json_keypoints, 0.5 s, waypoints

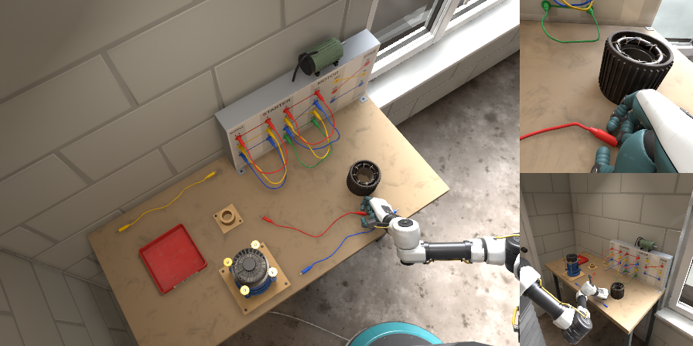R 360 -516 4, 42 7 -91, 17 -99 0, 11, tips 18 29 106, 18 66 108, 6 43 74, -10 40 66, -22 39 60. Base. Camera 539 -29 1418, 13 -37 -92, -97 -22 -5
{"arm": {"points": [310.2, -524.0, 113.2, 357.7, -500.5, 4.4, 363.0, -531.0, 4.5], "thumb": [17.7, 28.5, 106.4], "index": [17.6, 65.9, 107.7], "middle": [6.5, 43.2, 73.8], "ring": [-9.8, 39.8, 65.9], "little": [-21.7, 39.0, 59.9]}, "base": [0.0, 0.0, 0.000]}

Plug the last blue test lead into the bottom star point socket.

{"arm": {"points": [351.3, -476.9, 158.4, 394.0, -438.6, 51.8, 405.7, -468.7, 50.5], "thumb": [17.7, 28.4, 106.4], "index": [17.6, 65.9, 107.2], "middle": [6.5, 43.4, 73.3], "ring": [-9.9, 40.6, 65.3], "little": [-21.6, 39.0, 60.0]}, "base": [0.2, -1.1, 0.000]}
